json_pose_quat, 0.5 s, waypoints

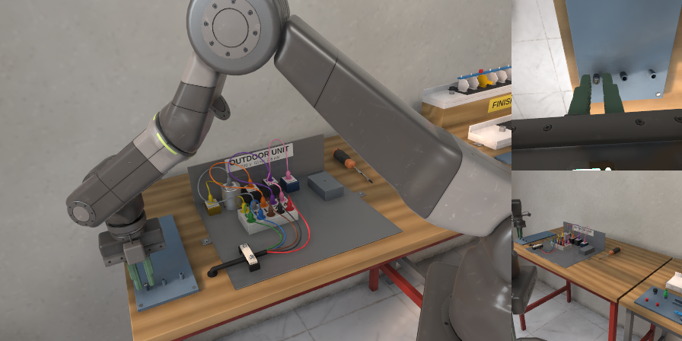R 666 96 813, 0 0 -100, -67 -74 0, 14. Base. Camera 168 496 1333, 43 -78 -46, -89 -44 -10
{"arm": {"position": [0.666, 0.096, 0.813], "rotation": [0.001, 0.933, -0.361, -0.001], "gripper": 0.014}, "base": [0.000, 0.000, 0.000]}

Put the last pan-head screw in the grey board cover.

{"arm": {"position": [0.666, 0.096, 0.819], "rotation": [-0.005, 0.931, -0.364, 0.000], "gripper": 0.000}, "base": [0.001, 0.000, 0.001]}
